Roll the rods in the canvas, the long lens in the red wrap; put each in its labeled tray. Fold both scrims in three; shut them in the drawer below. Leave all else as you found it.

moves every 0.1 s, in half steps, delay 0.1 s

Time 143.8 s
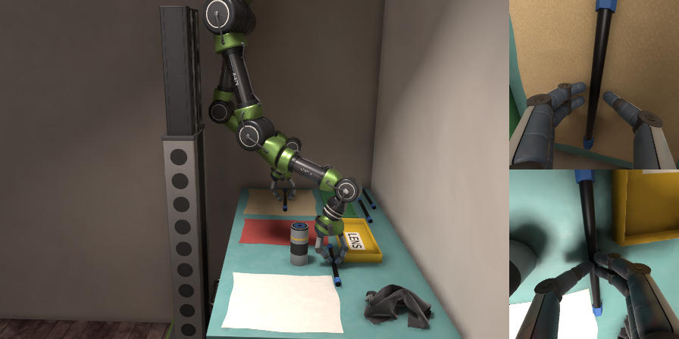C517 R562667559516599499599484494002t500489644i512509645m488508645e501573594 L534668705517599499402517506025t500522645i512480646m488479646e466573720

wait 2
Ri500498500m500498500
R498504502i500499500m500499500
R498508502501500504500t500499500i500500499m500500499
R497512504501500508500t500498500i500502500m500502500
R498512502502500512500t500497500i500503500m500503500
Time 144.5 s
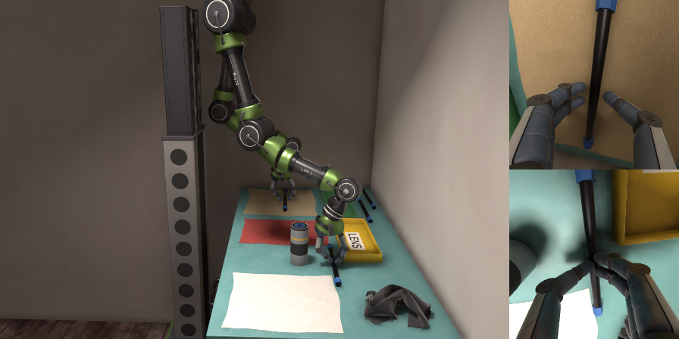C517 R562667559514599499599486494002t500490644i512509645m488509645e502572594 L534668705517599499402517506025t500522645i512480646m488479646e466573720

R498510502502500514500t500495501i500504501m500504501
R498508502504500517500t500491501i500508501m500509501
R498506502502500516500t500488501i500511501m500512501
R498504502502500514500t500490501i500511501m500512501
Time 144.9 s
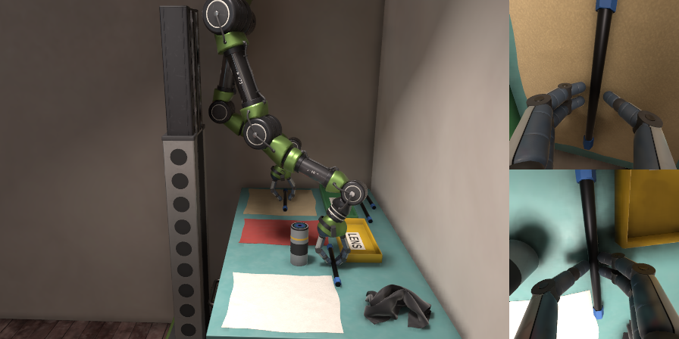C517 R562669559506600500600494494019t500481645i512517646m488517646e508570591 L535668705517599499402517506025t500522645i512480646m488479646e466573720

R498498500t500495500i500506500m500505500
Rt500499500i500501500
R498496502500500502500t500501500m500498500
hold
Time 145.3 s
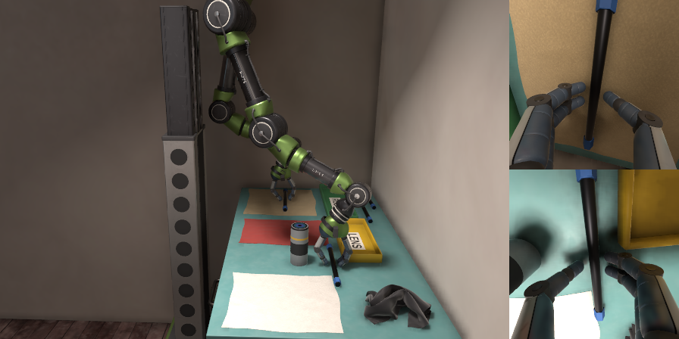C517 R562669559502600501600498494029t500477645i512522646m488522646e511569590 L534668705517599499402517506025t500522645i512480646m488479646e466573720

hold
hold
R498500500
R498500500
R498502500
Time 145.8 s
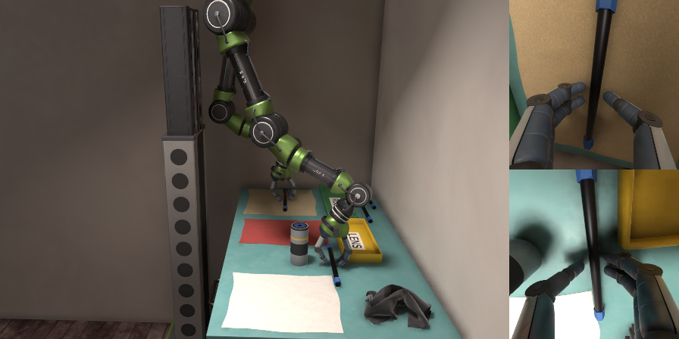C517 R562669559501600501600499494027t500477645i512522646m488521646e512569590 L534668705517599499402517506025t500522645i512480646m488479646e466573720

R500504500
hold
R500504500
hold
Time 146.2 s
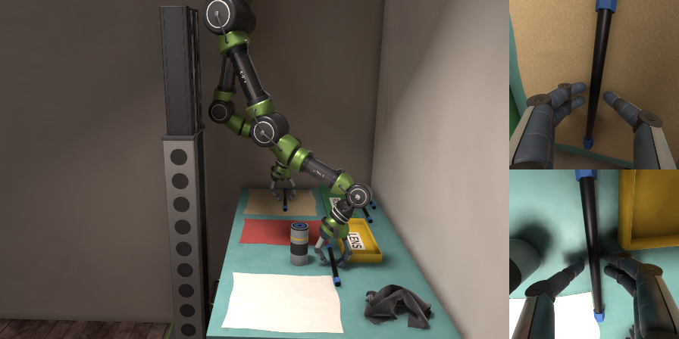C517 R562669559501600501600499494027t500477645i512522646m488521646e512568590 L534668705517599499402517506025t500522645i512480646m488479646e466573720

R498498500
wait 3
R498498502
hold
hold
Rt500505500i500496500m500496500
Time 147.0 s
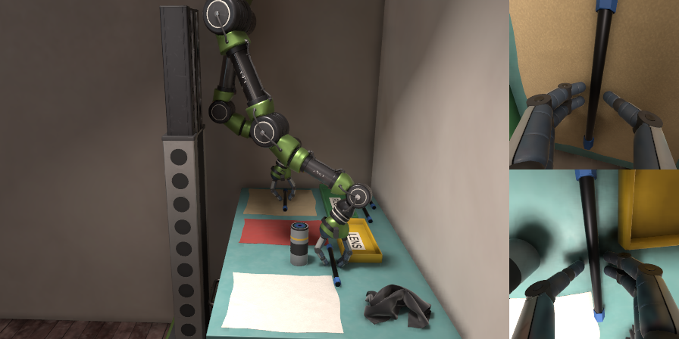C517 R562669559501600501600499494027t500477645i512522646m488521646e512568590 L534668705517599499402517506025t500522645i512480646m488479646e466573720

hold
Ri500496500m500496500
Rt500505500i500496500m500496500
Ri500496500m500496500
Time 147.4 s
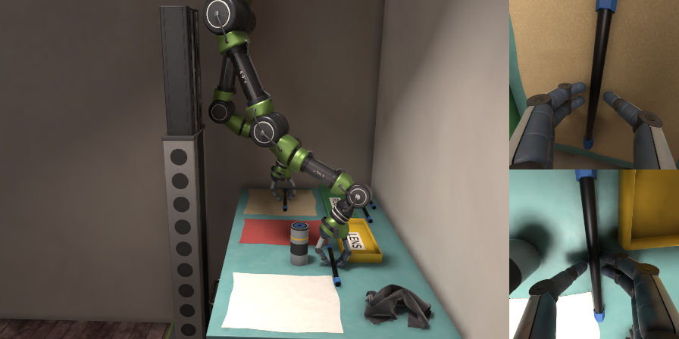C517 R562669559501600501600499494018t500483645i512517646m488517646e512568590 L534668705517599499402517506025t500522645i512480646m488479646e466573720

Rt500505500i500496500m500496500
Rt500502500i500495500m500495500
Rt500504498i500497499m500497499
R498500502t500513494i500491496m500490496
Rt500521489i500485493m500485493
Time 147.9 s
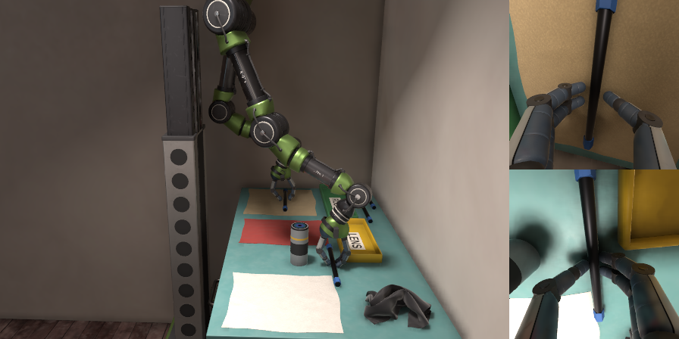C517 R562669559501600501600499494012t500485645i512515647m488514647e512568590 L534668705517599499402517506025t500522645i512480646m488479646e466573720

Rt500522489i500483493m500483493
Ri500483493m500483493
Rt500520490m500483492
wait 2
R498482502500500498500 L498484502500500498500
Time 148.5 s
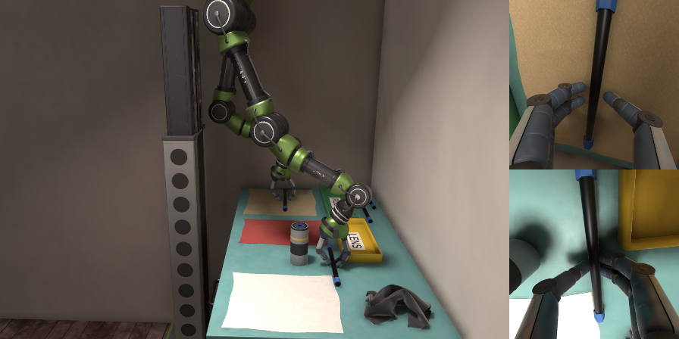C517 R562669559501600501600499494010t500487644i512514646m488514646e512568590 L534668705517599499402517506025t500522645i512480646m488479646e466573720

R499464506499500496500 L498468502t500496499i500502500m500502500
R498444514497500492500 L495444503499500494500t500501500i500499500m500499500
R496432528498500488500 L498430502499500492500t500496499i500503499m500503499
R493434548498500486500 L508428499499500490500t500501501i500500501m500500501
